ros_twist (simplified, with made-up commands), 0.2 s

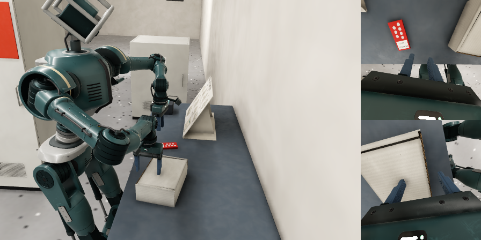R 329 -35 87, 1 -1 -100, -100 -3 -1, 81. L 292 233 160, 0 0 -100, -1 -100 0, 34. Base. Camera 679 -975 753, -21 89 -40, 97 25 4

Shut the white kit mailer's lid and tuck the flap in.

right_twist: {linear: {x: 0.000, y: 0.000, z: 0.000}, angular: {x: 0.00, y: 0.00, z: 0.00}}
right_gripper: {position: 0.080}
left_twist: {linear: {x: 0.045, y: 0.195, z: 0.033}, angular: {x: -0.13, y: -0.15, z: 0.52}}
left_gripper: {position: 0.034}
cmd_vel: {linear: {x: 0.000, y: 0.000}, angular: {z: 0.00}}
